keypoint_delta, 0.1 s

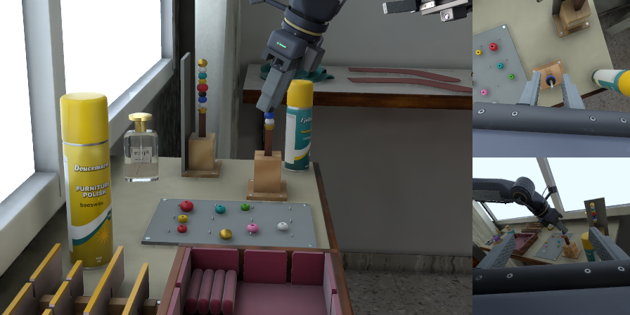R 316 65 1181, -85 7 -52, -48 28 83, 110. L 59 218 1027, -34 92 17, 46 0 89, 31. Camera 374, 1 29 96, 100 -2 0

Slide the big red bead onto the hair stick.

R500500500501500500500500500 L513494486499500500499500500
